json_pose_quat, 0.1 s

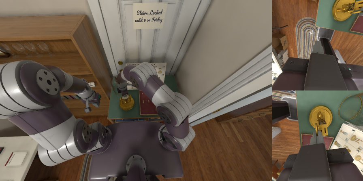R 411 69 217, 0 0 -100, 94 33 0, 5. L 280 239 325, 1 0 -100, 0 -100 0, 0. Base. Camera 20 -23 901, 54 -1 -84, -3 -100 -1
{"right": {"position": [0.411, 0.069, 0.217], "rotation": [0.002, 0.579, 0.816, -0.002], "gripper": 0.005}, "left": {"position": [0.280, 0.239, 0.325], "rotation": [0.001, 1.000, 0.000, 0.003], "gripper": 0.000}, "base": [0.000, 0.000, 0.000]}

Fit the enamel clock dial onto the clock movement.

{"right": {"position": [0.412, 0.068, 0.216], "rotation": [0.003, 0.579, 0.815, -0.002], "gripper": 0.000}, "left": {"position": [0.280, 0.240, 0.325]}}
